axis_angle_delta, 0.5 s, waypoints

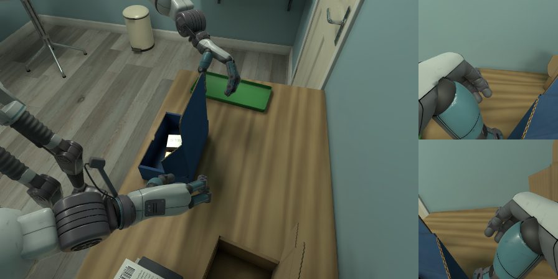R 787 -174 964, 6 75 -66, 99 1 10, 60, tips 22 18 153, 30 98 154, 5 98 154. L 790 180 967, 7 -74 -67, -100 -1 -10, 60, tips 21 -18 153, 30 -98 155, 5 -98 155. Base. Camera 915 -472 1529, -14 61 -78, 97 22 0

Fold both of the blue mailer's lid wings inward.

right position: -0.4 0.2 0.1; rotation: -0.14 0.42 -0.90 0.5; gripper: 5.9; thumb: 0.0 0.1 0.0; index: 0.0 -0.1 0.0; middle: 0.0 -0.1 0.0
left position: 0.0 -0.4 0.0; rotation: -0.06 0.47 -0.88 0.6; gripper: 5.9; thumb: 0.0 -0.1 0.0; index: 0.0 0.2 0.0; middle: 0.0 0.2 0.0
base: 0.0 0.0 0.0
